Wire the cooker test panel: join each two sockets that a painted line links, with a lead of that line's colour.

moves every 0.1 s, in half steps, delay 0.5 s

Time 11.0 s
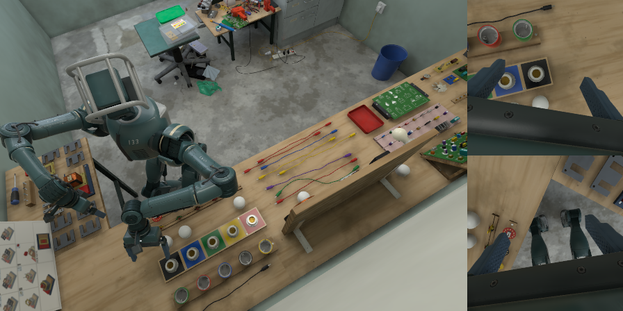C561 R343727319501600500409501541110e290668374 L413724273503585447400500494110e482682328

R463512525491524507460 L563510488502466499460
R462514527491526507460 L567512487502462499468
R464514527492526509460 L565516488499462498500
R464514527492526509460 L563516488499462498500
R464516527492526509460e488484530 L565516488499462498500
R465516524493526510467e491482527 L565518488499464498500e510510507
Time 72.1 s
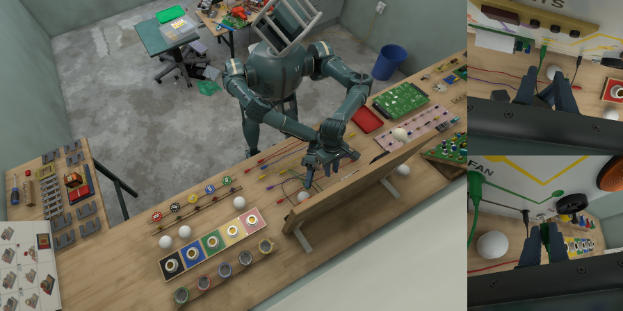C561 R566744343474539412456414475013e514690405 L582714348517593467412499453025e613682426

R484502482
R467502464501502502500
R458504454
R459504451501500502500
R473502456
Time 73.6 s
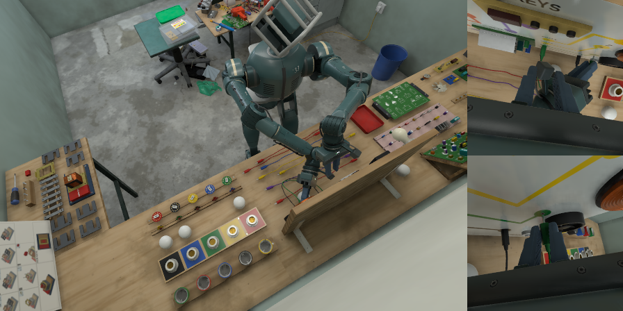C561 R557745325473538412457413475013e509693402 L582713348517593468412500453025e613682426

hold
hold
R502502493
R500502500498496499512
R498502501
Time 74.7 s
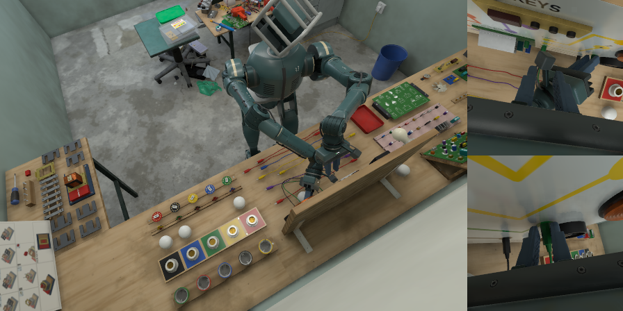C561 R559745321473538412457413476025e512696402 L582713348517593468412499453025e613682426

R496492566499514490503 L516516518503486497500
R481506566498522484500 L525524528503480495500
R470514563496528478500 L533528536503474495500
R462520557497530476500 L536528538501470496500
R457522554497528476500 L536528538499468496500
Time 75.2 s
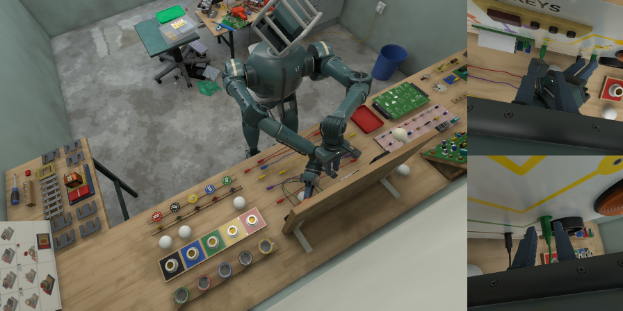C561 R561742329473538412456413476025e511691403 L583714348517593468412500452028e614682426

R455522552495528476500 L538526539499468496500
R454522550495530476500e471512487 L539524541499468496500e535498515
R455522546495530476500 L536524540497468497500e533496515
R451522541493528477500 L536526540495466497500
R453524538493528477500 L537526542495466495500
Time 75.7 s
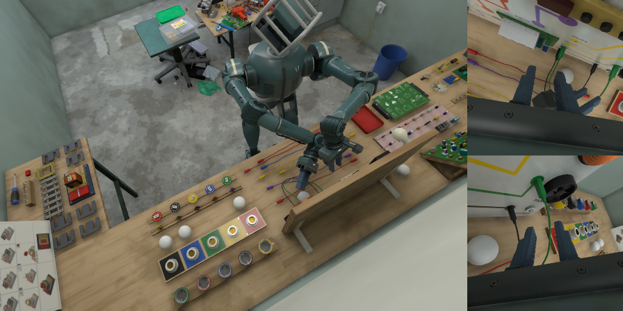C561 R555744344462542417440421488028e508689403 L589720356526593474423504436028e621683428

R454522536493528477500e479494498 L537526542496466495500e525496516
R456522535493528477500e484484501 L535528542496466495500e519488517
R459520532493530477500e486482502 L533528545496464495500e519490517
R463522531493530477500e483494499 L530532546496464495500e515486517
R466520528493530477500e478504496 L528534548496466495500e515488515
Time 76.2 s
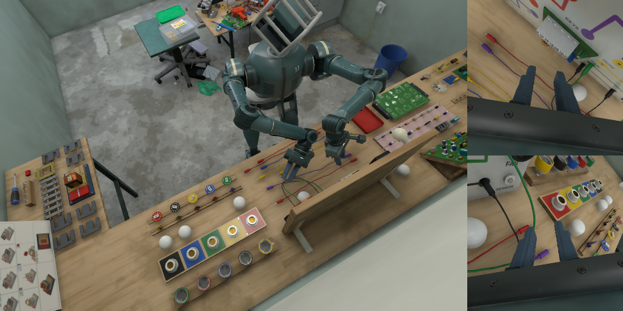C561 R542751357452548426423437510028e500692400 L599727367536591480446503416028e631683431

R470520525494530479500e482502497 L522534550498468494500e513498511
R474518524494530479500e488494501 L519538553498466494500e514506506
R479516522494530479500e487498499 L515542554498468492500e505496505
R485514519494530479500 L512542557500468492500e501492504
R490514517494530479500 L506542559502468493500e500502500
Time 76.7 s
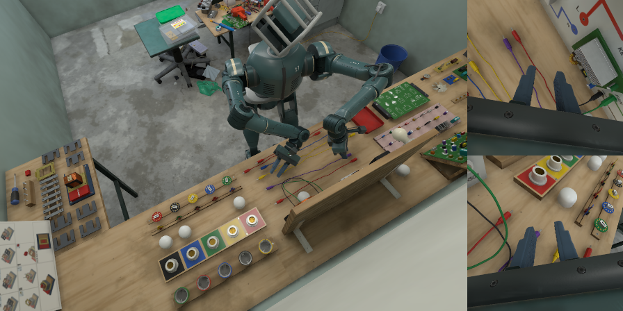C561 R531756366445554437417456535028e495689400 L608735379546588490476501403028e637681436

R494514514495530481500 L502546560502468493500
R498512515495530481500 L499548563502470491500
R499510513495530481500e496494501 L494546566502472491500
R503508510495530481500e503486503 L490546567504472491500
R507506509495528481500e501492502 L486548568505472488500
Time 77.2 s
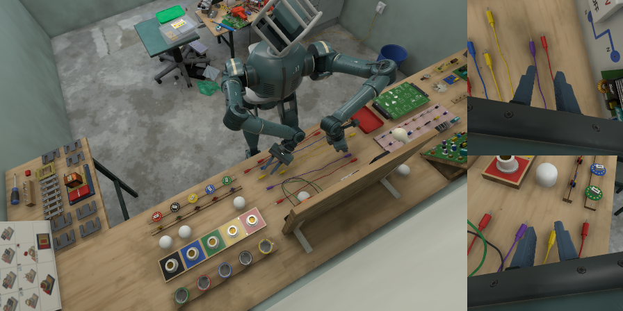C561 R524762373440564451425477562028e490691399 L613746395553585505510500400028e639680438

R508506506495526483500 L484544561506476490500
R507506504496522487500 L485534550504480493500
R505504503498512492500 L492520529501488496500
hold
L498500501
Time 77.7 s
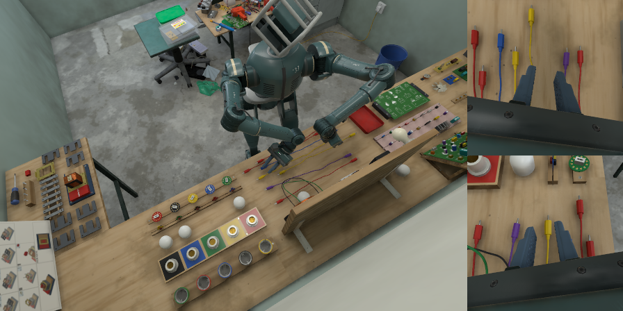C561 R524764376441572463441492580028e489691399 L612758410556581520534500406028e639684436

hold
R497502497 L502502501
R483516490 L518514512
R467532485499498498500 L531528522
R467544486 L529540523
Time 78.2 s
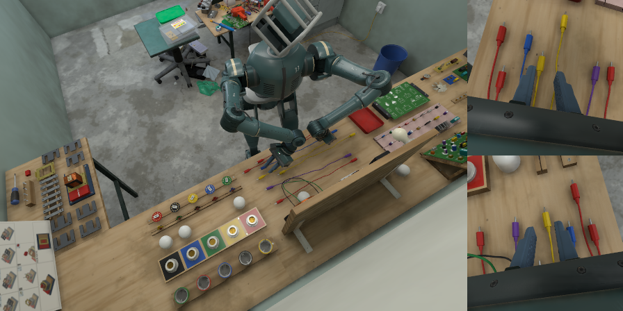C561 R525765377443577470453500588028e488692399 L609766421557576530547500412028e637689433

R476546490500498500500 L521544517
R485544492 L513544511
R490538494 L508538506
R493534498 L505532503
R498526499 L504526501
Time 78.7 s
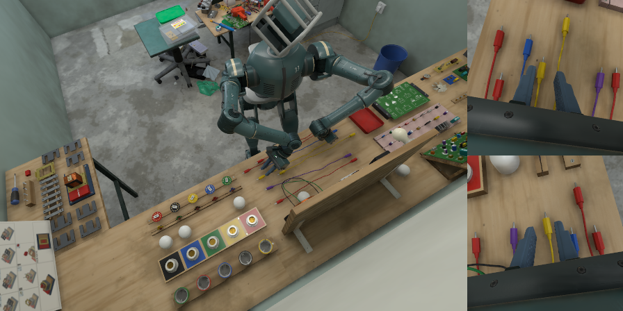C561 R521770374444577469453500588028e485693398 L613770424557577530547500412028e640690435

R500514500 L502514501
L500504500
hold
R500504500500500500472 L500502500501500502472
hold
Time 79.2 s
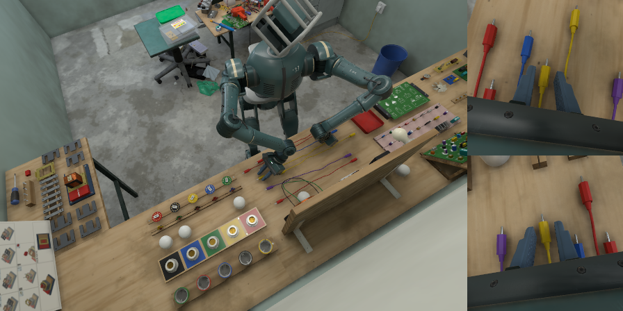C561 R517781373444577469452500588028e483699397 L616780426557576530547500412028e642696434

hold
hold
hold
hold
hold
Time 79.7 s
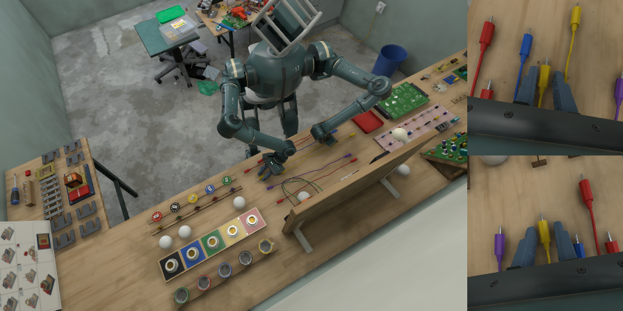C561 R517781373443576469452500588017e484700397 L616781426557577530547500412014e642697434

hold
R503482495502496499500 L499480496499502498500
R509458493502492499500 L499462488497506497500
R516446489504484501500 L495458474491516496500
R525450487505478505500 L494466464486524494500e482466497
R530454481508474506500 L493470454481528493500e476466494
R532454481509472508500 L493474452482530495500
R532454481507470509500 L491476453482530495500
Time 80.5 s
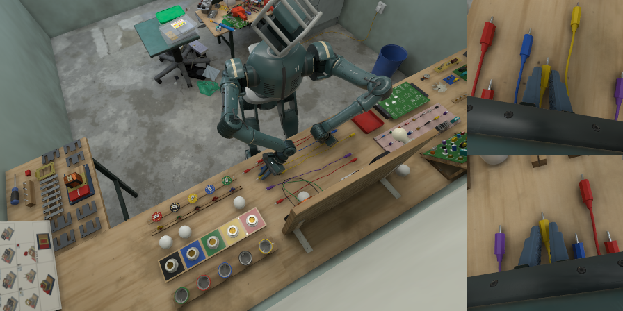C561 R518779372444577468450500587013e483697398 L616779426557577529546499411013e642695435

R532456482506470507500 L489476453480530495500
R532456481506470507500 L488476451479530498500
R532454481507470509500 L489476453479530500500
R532456481505470509500 L489476453481530499500
R532456481505470509500 L488474451480530502500
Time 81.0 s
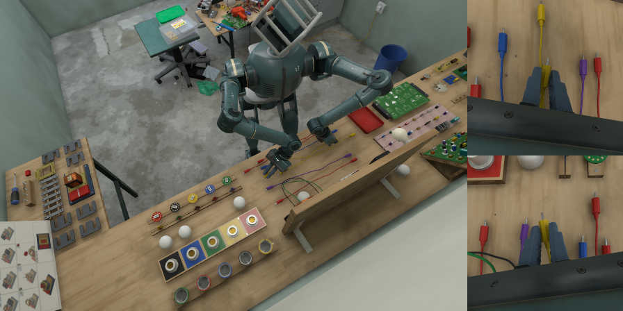C561 R524767369448576462435493575013e485691399 L615770416565576507526486405013e638688434

R532456481504472507500 L487474454480530502500
R532456482504472507500 L487474454480530504500
R532454482503470510500 L486476452480530504500
R534454480501470510500 L485476454481530505500
R534456480501470510500 L483476455481530507500
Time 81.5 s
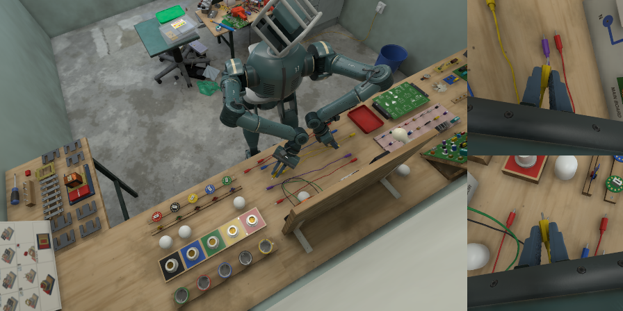C561 R534753363455575451416482551013e489684401 L611763402563572471496466406013e637682436

R532456481503470510500 L483474455481530507500
R532456481501472510500 L484474457481528507500e523492523
R532456482501472510500 L484474457482528509500
R534456482501470510500 L481474455482530511500e541516528
R532454482499470511500 L482474457485530513500e548532530
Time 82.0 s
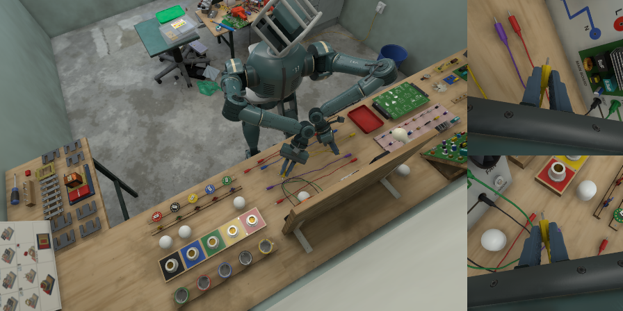C561 R542742359463573443407475528013e491679403 L608757391550566445475450417013e640679439

R534456482498470509500 L482474457485530513500e546530531
R534456482498472509500 L480472458483530513500e541532528
R534454480498472509500 L480472460485530515500e541542528
R532456481496470509500 L480474460485530515500e539546526
R534454482496470509500 L480472460486532516500e532542526
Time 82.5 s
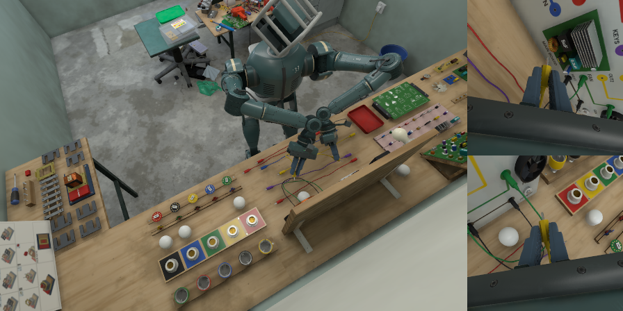C561 R551730354473571435406465501013e493674406 L603750378527558423459435436013e648679446

R532454482496472509500 L481472462488530516500e525532522
R531458485496474509500 L484474465490528515500e516528514
R527466486496476507500 L485478469492524515500e513528509
R516480491497486503500 L491486482494514510500e507522504
R505492496
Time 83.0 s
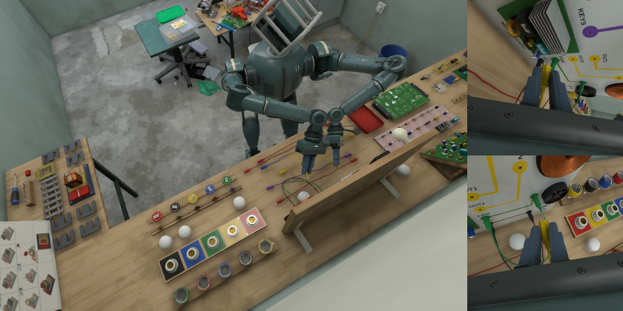C561 R561717348487568427414456474013e495670408 L598742366494547412453421461013e660691454

R500498500500498500500
hold
hold
R496518487 L484512482
R490536474502500501500 L468524461
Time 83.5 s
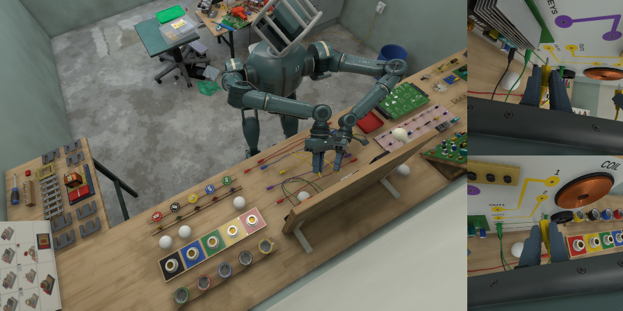C561 R567708345497565424423450460013e496669409 L595736359472538412456413476013e663697457

R488548466 L459532449499502498500e466534445
R490544465502500501500 L459532449
R495536468 L471526456
R501526468 L485516461
R505516474 L497508468
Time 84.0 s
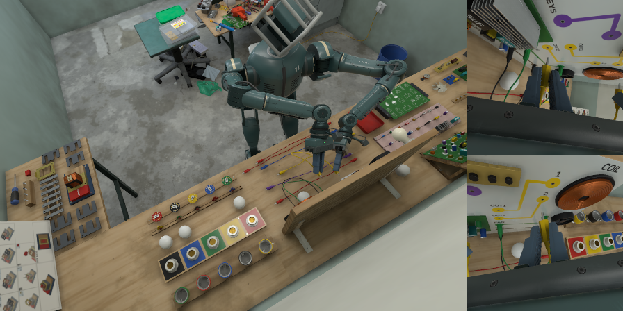C561 R567710344498565424423450460013e496671408 L592738356472538412456413476013e660699452

R508508477 L503504472
R509502481 L504502478
R510500483 L507502481
R510500483 L510500483e500510500
R509500481 L513498480e499516498
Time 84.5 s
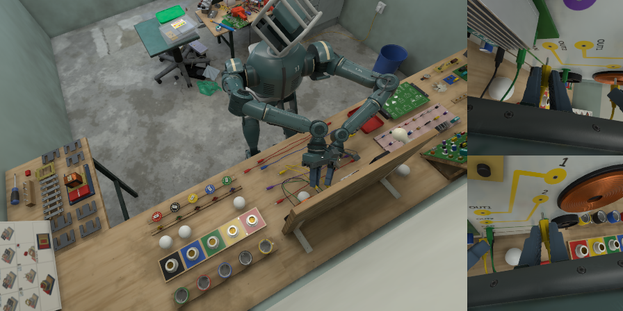C561 R565719335497566425424450459013e497676405 L585744345471538412455414477013e653704443

R512504476 L513500473e494508493
R512504476 L513500471e491500492
R510504478 L513500473498498499500e495500495
Le495500495
hold
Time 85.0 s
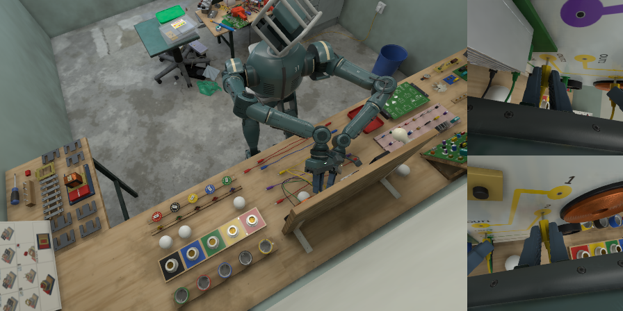C561 R568720330497566425424450459013e503680405 L587745339471538412455414477013e651706440

hold
R502504493 L504498491
R498504501498498501512 L499498498496498499512
R499504502 L500498500
hold
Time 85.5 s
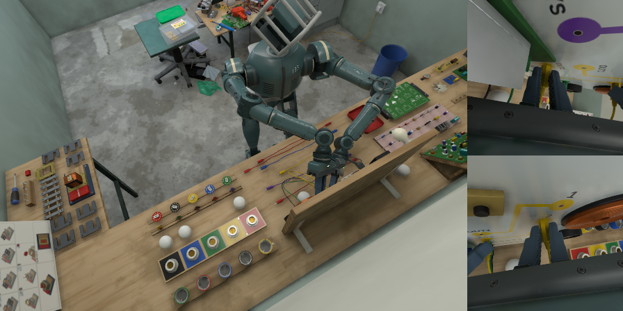C561 R569720328496567426424450459013e505682405 L588745337470539413455414477013e651706440

L501498502500498500500
R499498504 L502500506
R500484521 L505492524
R499468540 L511484545
R489466551501502496500 L514484558503494497500
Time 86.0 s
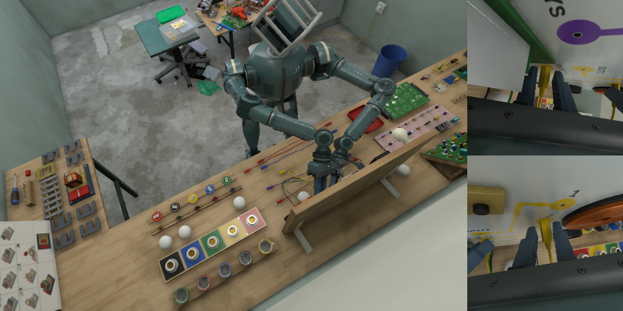C561 R569721328496566425424449459025e504681405 L588745337471538412455414478025e651707440

R477478552504506493505 L511494559509488493503e519476524
R462498548506510492500 L503510555514482490500e504476507
R451512547507512490500 L501520554517476485500e489480491
R446520544507514488500 L498522551517474485500e478480479
R444524545507514488500 L497520549516472483500
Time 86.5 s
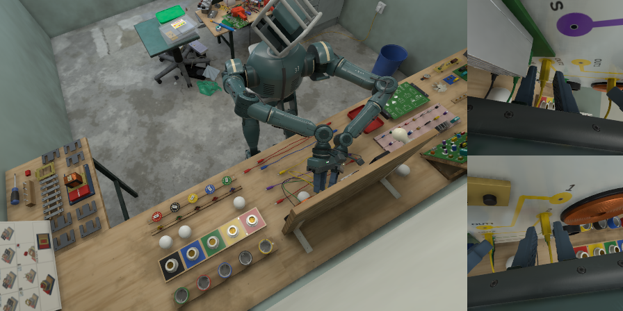C561 R568716334497566425424450459025e500676406 L589743343473538412455414477025e656705445

R444528543507514490500 L497520549518472482500
R445530541506516490500 L497520547518472484500
R445534541506518490500 L495520547518472484500
R444536539503518489500 L495518547518472484500
R442538537503516489500 L495516547518472484500
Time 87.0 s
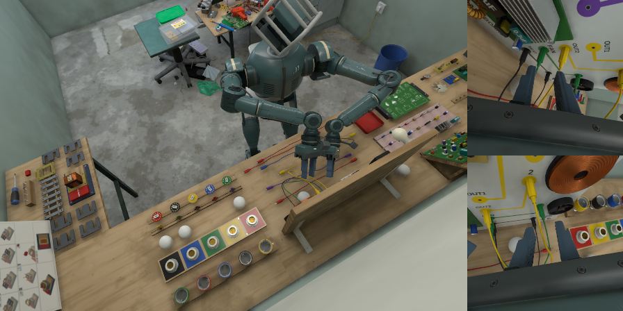C561 R556717347496570429416460465030e484671407 L590746358495551414453423457028e653699443

R443538535502516491500e453506509 L495516547518474484500
R445540534502516491500e457508510 L496518551519474486500
R447540532502516491500 L498516552519472486500
R451536526500514492500 L498514552517474485500e454496476
R460532522500510494500 L499512546513480488500e460488482
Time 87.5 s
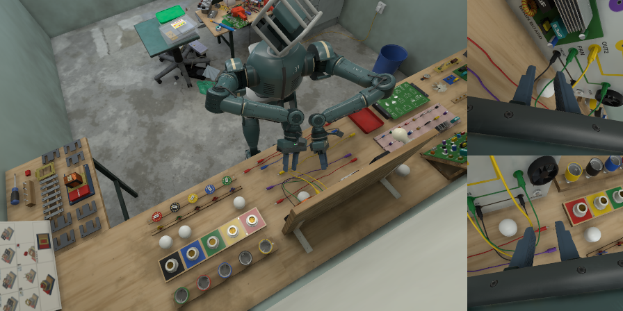C561 R541726357493574433407470477030e470673408 L588751371524564427457439433028e642696434

R479518512501506496500 L501508527509488493500e474490491
L503504510
R502502499
L500500500
R500500500 B500501501
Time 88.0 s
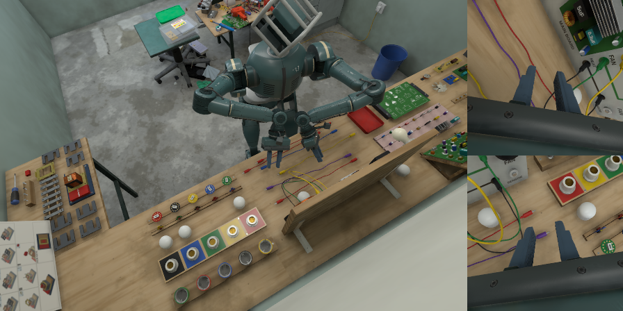C561 R528736365490575434403477489030e461675410 L587755384547569445468455417028e632696428

B499504507
B498511519
B497519531
B496526542
B494530549
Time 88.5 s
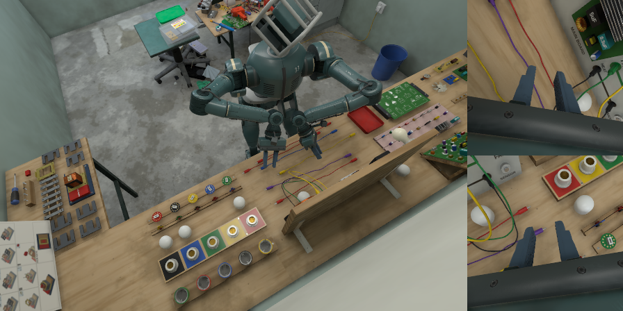C561 R525738367490575435403479492030e459676410 L587756388552570450471459413028e629695427

B494531552
B494531552
B495528548
B495523539
B497517528
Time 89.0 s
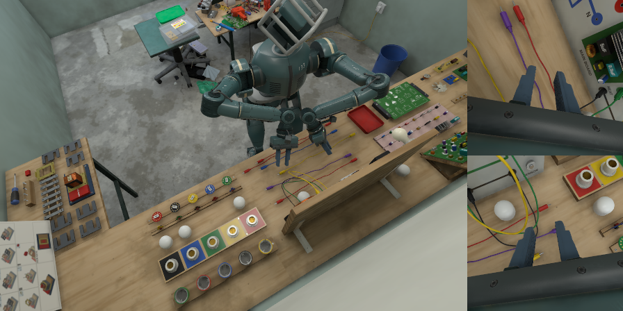C561 R547738369496575434404479481030e480676405 L607756396556570456480460411028e647695443

B498509515
hold
hold
hold
hold
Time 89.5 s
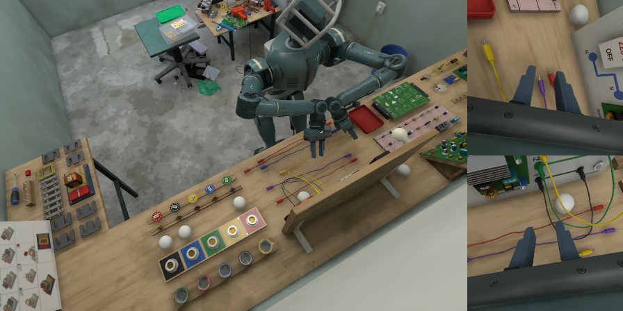C561 R581738378507575434408479466030e505676402 L636756415563570465495459409028e665695464

hold
hold
R482512495501506496500 L498508507508490500500e485490490
R464524489504512491500 L498514513519478501500e467484478
R454532486505514488500 L494516514523472502500e462484475
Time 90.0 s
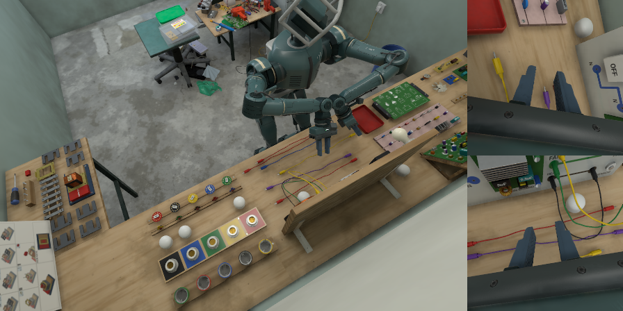C561 R586738380509575434409479464030e510676402 L640756418564570467497459409028e668695468

R456530483503514489500 L494516514523472502500e464488477
R456530485503514489500 L492516517522472504500e465492479
R454532486503516489500 L492518517523470506500e468492482
R454532486503516489500 L490518515523472506500e470496483
R454530484503514489500 L492516515523472506500e470498483
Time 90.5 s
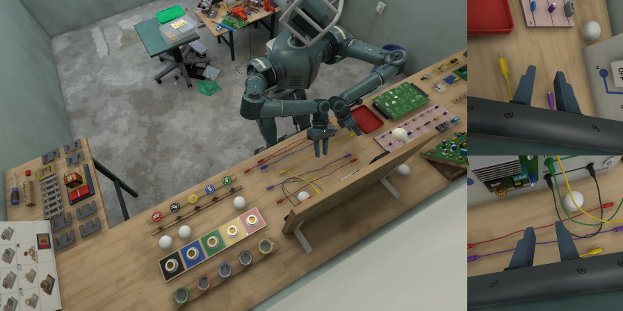C561 R582741379508575435407482467030e506678402 L639758420566572477505466406028e665693466

R457528487501514489500 L492514515521474507500e473496487
R463524488502512491500 L491512513517478508500e481498491
R479514493 L494508508510486506500e490502494
R493506498499502498500 Le498500499
hold
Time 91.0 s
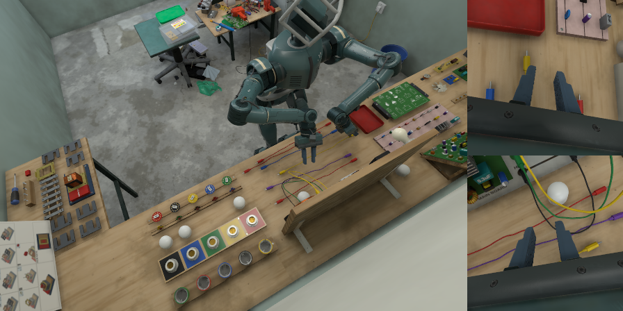C561 R570749374508576436402494481030e494685402 L637762424564576511531487406028e656691460

hold
L518516512
L535532521498500501500
L535544519
R500498500 L524546512
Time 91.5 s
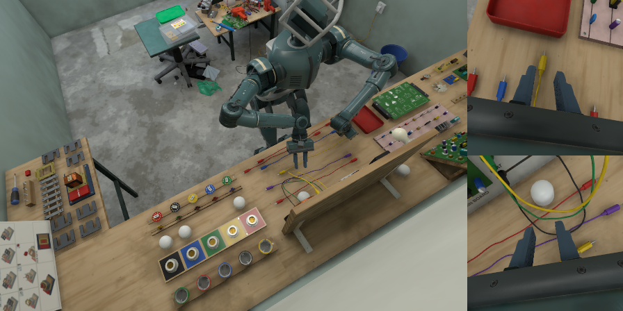C561 R562754372508576436401500489030e486690403 L636765426557576530547500411028e651690458

L515544508
L510540506
L505532503
L502524501
L502514501
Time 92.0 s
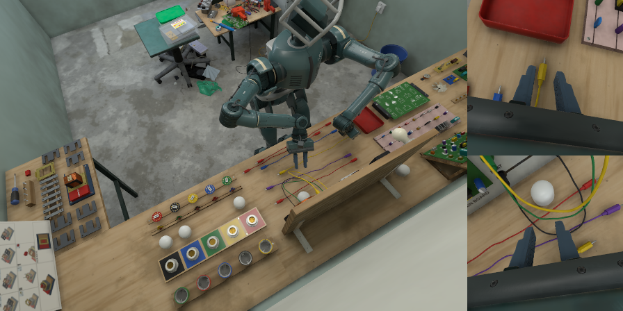C561 R563754372507576436401500489030e486690403 L641771430557577530546500411028e656692460

hold
hold
L500502500500500500472
hold
hold
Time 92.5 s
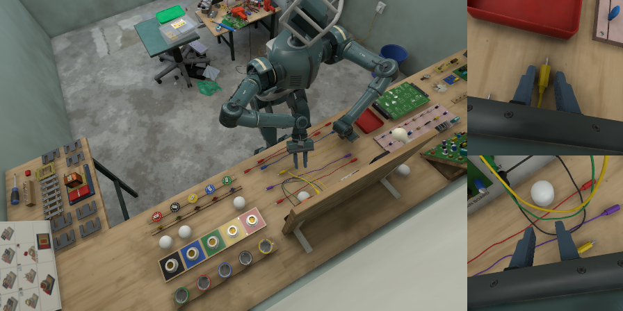C561 R562754372507576436401500489030e486690403 L643781431557577530547500411028e657698459

hold
hold
hold
hold
hold
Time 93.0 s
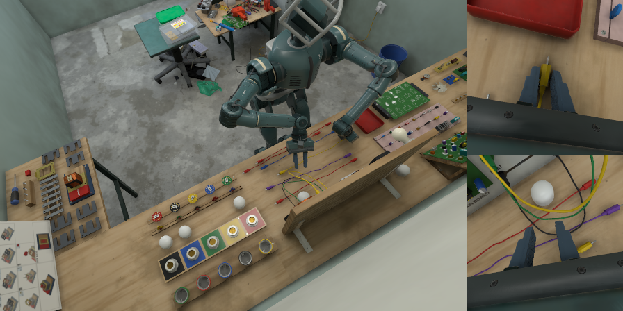C561 R562754372507576436401500489030e486690403 L643781431557577529547499411014e657698459

R502502501500504500500 L504482501500504500500
R505502505500510500500 L506462500500508500500
R508504512500520500500 L513458501500514500500
R512508520500528500500 L517466501500522500500
R517510522500532500500 L521474500500526500500
R517510522501534502500 L520476498500528500500
R517510522501534502500 L521478500502528499500
R515510525500536500500 L521478500502528499500
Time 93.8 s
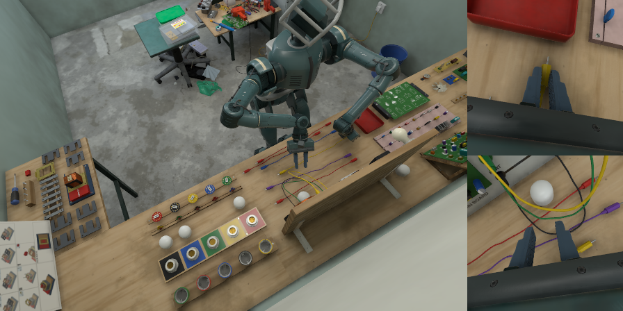C561 R563754373504576436400500494030e490689402 L644776431558577527543499410013e659694461

R516510527500536500500 L521478500500528500500
R518508526500536500500 L520476498500528500500
R517510524500536500500 L520476498500528500500
R517510524500534500500e558504500 L520478498500528500500e518472532
R516510527500534500500e558494506 L519478501500528500500
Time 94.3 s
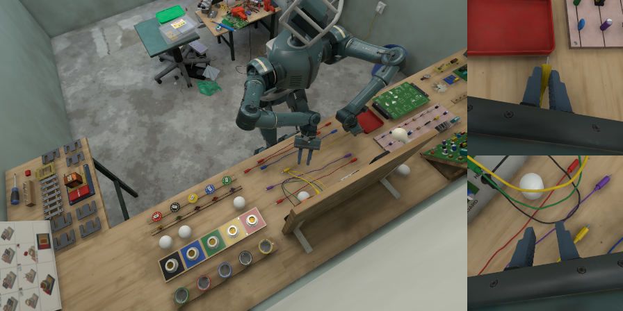C561 R567757378486577437402499521030e505689398 L649770431563577513521500402013e663688466

R518510526500536500500e557488509 L519476501500528500500
R518510528500536500500e558486513 L519478501500528500500
R518510528500534500500e554488514 L518478499500528500500
R518510526500534500500e547498512 L518478499500528500500
R518510526500536500500 L519478501500528500500
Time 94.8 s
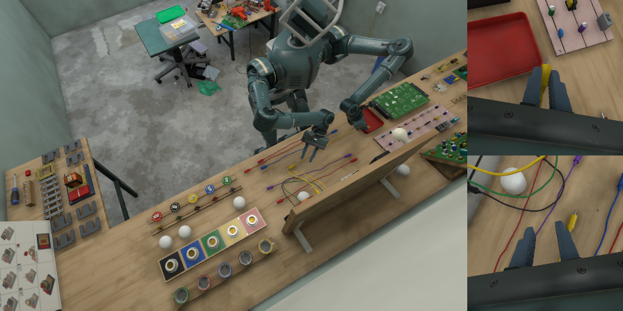C561 R572760386466577446415499552030e522691397 L655763431564577496495500400013e668681473

R518510526500532500500e538508510 L517480501500526500500e532502545
R515508523500528500500e535496513 L512482499500522500500e534514540
R510504514500516500500e522492510 L508490500500512500500e522514525
hold
hold
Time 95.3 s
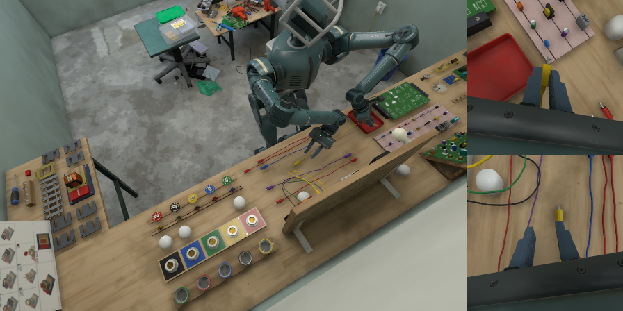C561 R577762394448576461440500580030e539689400 L660757431560577478466500406013e676675487

hold
R478518496500490500497
R459538493499480498500
R456548492501480498500
R467550495502488499500
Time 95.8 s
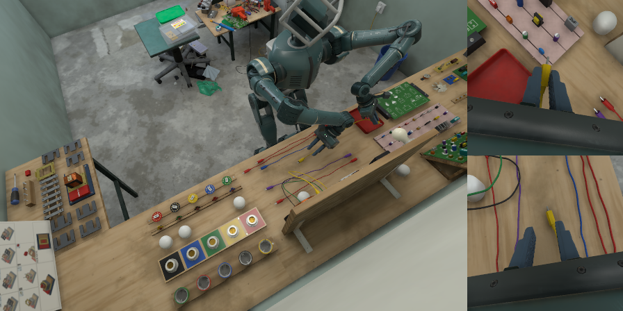C561 R580764398443576470454500589030e544689402 L663754431557577470454500411013e680677493

R480548495500494500500
R489544497
R493536498
R496528499
R498514499
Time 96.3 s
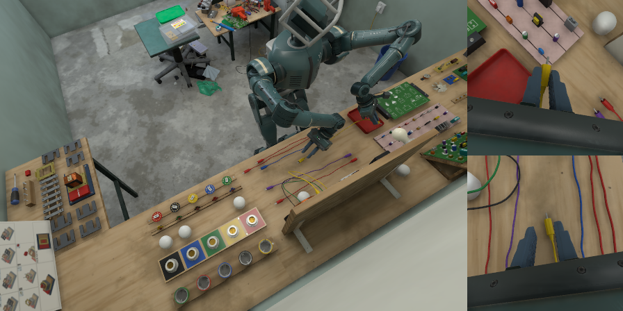C561 R573770397447577464444500583027e539690400 L663754431557576470454500411013e680677493

R500506500
R500506500500500500473
hold
hold
hold
